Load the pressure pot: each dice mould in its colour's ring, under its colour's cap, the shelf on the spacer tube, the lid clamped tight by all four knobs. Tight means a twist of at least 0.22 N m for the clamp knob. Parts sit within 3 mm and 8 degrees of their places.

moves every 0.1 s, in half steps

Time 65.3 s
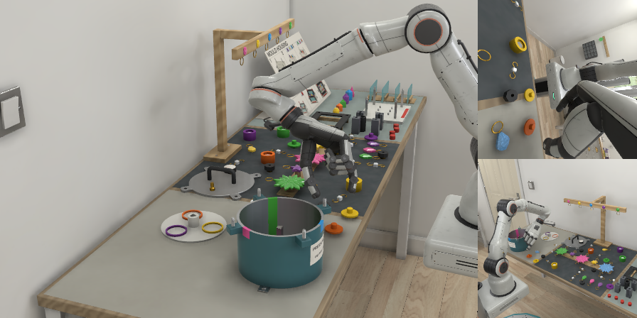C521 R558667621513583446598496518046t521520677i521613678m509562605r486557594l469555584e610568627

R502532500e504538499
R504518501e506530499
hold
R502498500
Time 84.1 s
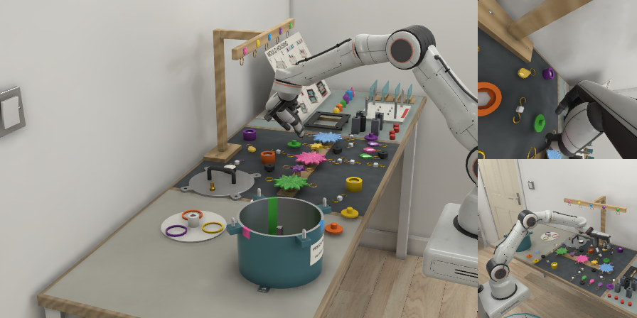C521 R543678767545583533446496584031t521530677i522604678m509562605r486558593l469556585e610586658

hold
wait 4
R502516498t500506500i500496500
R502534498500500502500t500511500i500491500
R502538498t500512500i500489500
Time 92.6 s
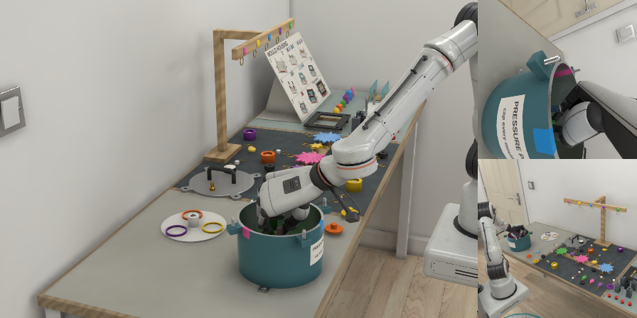C521 R521677589490583554401497486001t521550676i522583678m510562594r486559585l469558577e635564605

Rt500498500i500503500
Rt500497500i499504500
Rt500491500i499509500m500500503r500500503l500499502
Rt500486500i499514500m499501505r500500504l500498505
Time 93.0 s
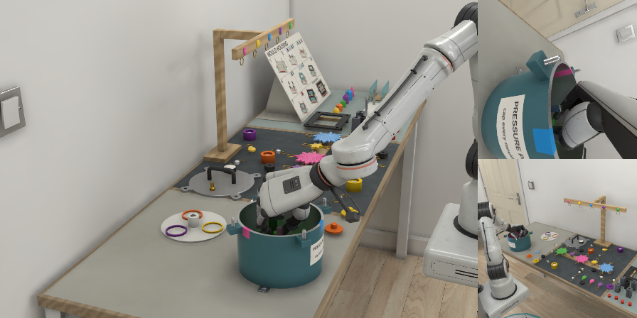C521 R521677589490583554401497486010t521544676i522590678m510562596r486559586l469557578e635564605

Rt500482500i499517500m499501506r500501505l501498505
Rm499501505r500500503l501498504
Rr500500503l501500502
Rm500500503l500500503
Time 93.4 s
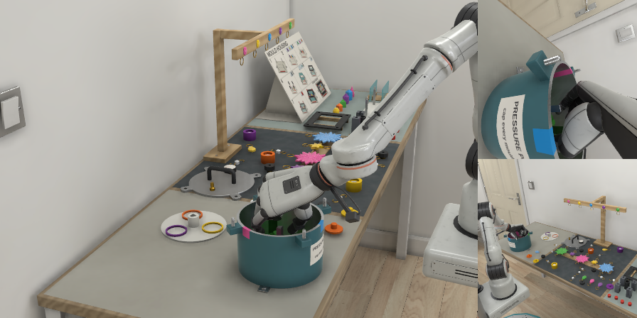C521 R521677589490583554401497486033t521529676i521604678m509563602r486559590l470555582e635564605

Rr500499502
Rm500499502
Rm500499502r500499501
Rr500499501l501500500
R502482502r500499501
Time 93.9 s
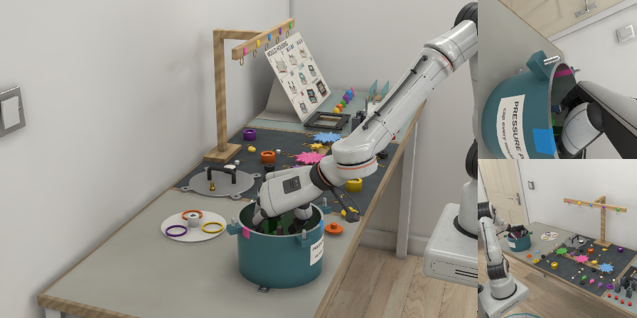C521 R521677589490583555401497486034t521528676i521605678m509562605r486558593l470555585e635564605

R502454502m500500501r500499501
R500428500
R500412500
R505414505
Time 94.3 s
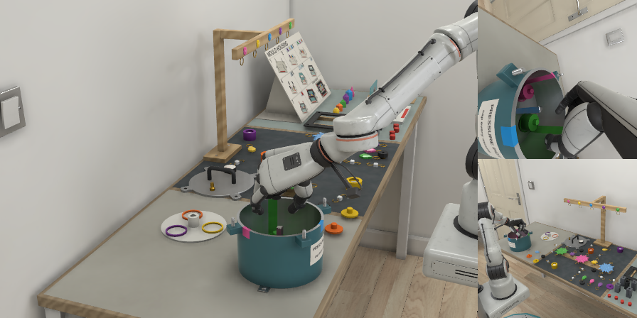C521 R521661589489583554401497486034t521528676i521605678m509562605r486557593l470555585e641562608

R510426512500502498500
R520440534497504493500
R534454566492506490500
R546470597488512489500
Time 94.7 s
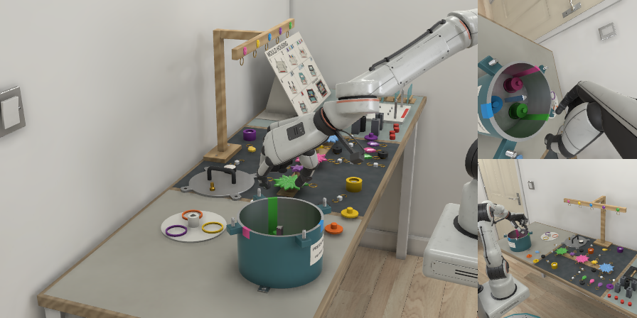C521 R527650599496586551401501489034t521528676i521605678m509562605r486557593l470555585e650561614

R551484614484518487500
R551492622482522486500
R548498626482526488500
R548500626484528491500
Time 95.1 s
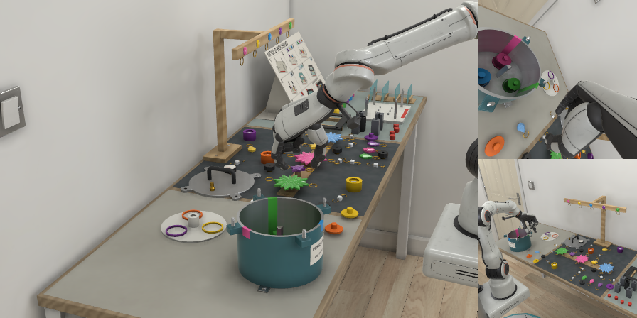C521 R538649624511592538401510505034t521528676i521605678m509562605r486557593l470555585e662560619

R550502630484530491500
R548504628485530493500
R550506630485530493500
R550504628485530495500
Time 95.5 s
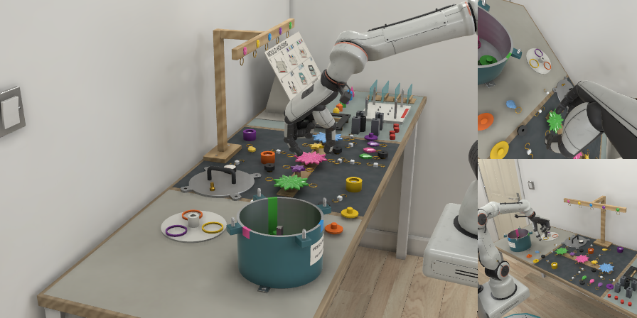C521 R549650651522595521405517525034t521528676i521605678m509562605r486557593l470555585e667561616

R550504628485530495500
R550504628486530497500
R551506633486530497500
R551508631488526498500
